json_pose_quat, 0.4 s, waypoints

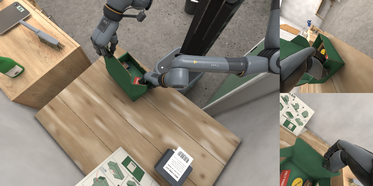R 663 -24 278, 6 0 -100, 99 9 6, 0, tips 17 38 123, 24 53 123, 6 52 125, -13 50 121. L 575 118 55, 35 -1 -94, -5 100 -3, 4, tips 16 -37 123, 24 -56 125, 6 -58 124, -14 -61 120. Base. Camera 783 318 754, -20 -27 -94, -76 65 -2
{"right": {"position": [0.663, -0.024, 0.278], "rotation": [0.021, 0.676, 0.736, 0.019], "gripper": 0.000, "thumb": [0.017, 0.038, 0.123], "index": [0.024, 0.053, 0.123], "middle": [0.006, 0.052, 0.125], "ring": [-0.013, 0.050, 0.121]}, "left": {"position": [0.575, 0.118, 0.055], "rotation": [0.179, -0.029, 0.983, -0.012], "gripper": 0.004, "thumb": [0.016, -0.037, 0.123], "index": [0.024, -0.056, 0.125], "middle": [0.006, -0.058, 0.124], "ring": [-0.014, -0.061, 0.120]}, "base": [0.000, 0.000, 0.000]}

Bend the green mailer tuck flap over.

{"right": {"position": [0.647, -0.024, 0.276], "rotation": [0.114, 0.688, 0.708, 0.110], "thumb": [0.019, 0.053, 0.118], "index": [0.023, 0.043, 0.119], "middle": [0.006, 0.048, 0.123], "ring": [-0.013, 0.049, 0.121]}, "left": {"position": [0.575, 0.119, 0.047], "rotation": [0.172, -0.025, 0.985, -0.013], "gripper": 0.000, "thumb": [0.021, -0.065, 0.110], "index": [0.022, -0.037, 0.116], "middle": [0.006, -0.049, 0.120], "ring": [-0.014, -0.060, 0.120]}}
